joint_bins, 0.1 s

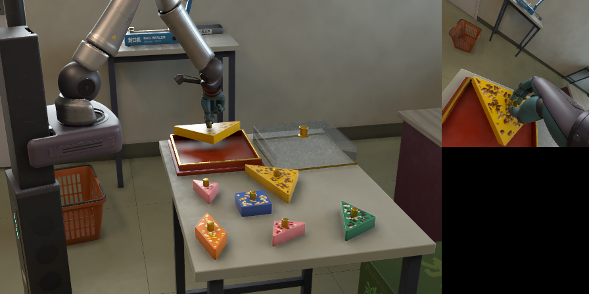R joints -4 38 -4 109 71 34 -120, 505 106 89, -2 -2 -100, 50 87 -3, 9, tips 15 37 124, 22 62 123, 3 62 122, -10 40 66, -22 39 60. Torso joints 751. Base. Camera -332 -1574 792, 43 82 -39, 88 -47 0

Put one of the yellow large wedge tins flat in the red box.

129 130 129 128 130 127 126 0 128 128 128 128 128 128 128 128 128 128 128 128 128 128 128 128 128 128 128
